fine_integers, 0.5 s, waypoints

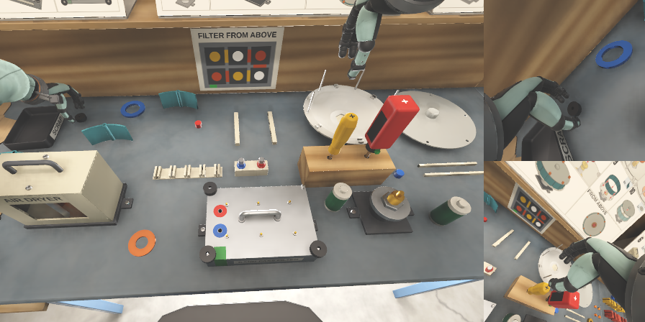R 462 -179 1153, 0 0 -100, 98 -18 0, 41, tips 12 13 104, 20 66 105, 6 66 105. L 667 432 887, 1 0 -100, -100 0 -1, 42, tips 12 -12 105, 20 -67 105, 5 -67 105. Base. Head -3 46. Camera 145 -3 1347, 59 -3 -81, -5 -100 1
46158,-17932,115291,24167,20057,-69,4065,1249,1276,10410,2028,6589,10543,573,6614,10498,66655,43183,88722,-22133,22222,-189,4175,1242,-1229,10467,1965,-6658,10507,526,-6670,10518,0,0,0,-484,8008

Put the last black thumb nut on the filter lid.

46129,-17915,115304,24173,20063,-67,4106,1188,1271,10396,2012,6624,10493,578,6615,10503,67188,43194,86549,-22232,22221,-9,4208,1222,-1205,10466,1961,-6595,10511,463,-6670,10511,-12,-9,-1,-474,8008
